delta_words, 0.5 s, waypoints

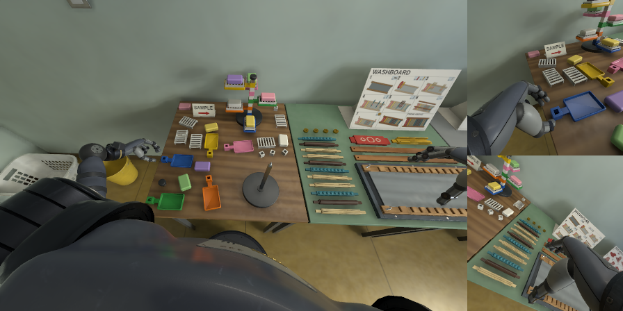R 498 367 167, 0 100 0, 6 0 100, 96, tips 15 -12 123, 21 106 124, 4 106 125, -13 107 122, -28 104 102. L -365 608 394, 51 86 -2, -6 1 -100, 38, tips 15 -20 124, 24 -73 126, 6 -73 125, -10 -40 66, -22 -40 59. Base. Head 18 57. Camera 1467, 0 84 54, 100 0 0

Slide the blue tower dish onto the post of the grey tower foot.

R right 0 L right 23 down 40 away 2 tipnear 1 open 1t500500500i500500499m500500500r500500500l500500501 B500500500
